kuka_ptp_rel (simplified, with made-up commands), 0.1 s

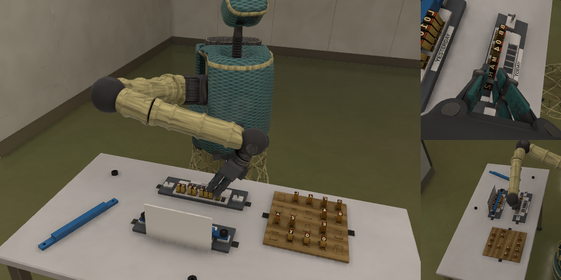R joints 111 30 72 114 108 106 -172, 598 -109 944, -16 -47 -87, -95 32 0, 18. Torso joints 543. Base. Camera 1622 -180 1703, -87 4 -49, 3 100 2

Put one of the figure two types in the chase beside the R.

PTP_REL {A1 0.03, A2 0.04, A3 0.02, A4 0.12, A5 -0.04, A6 -0.07, A7 0.07}
GRIP(31.0)
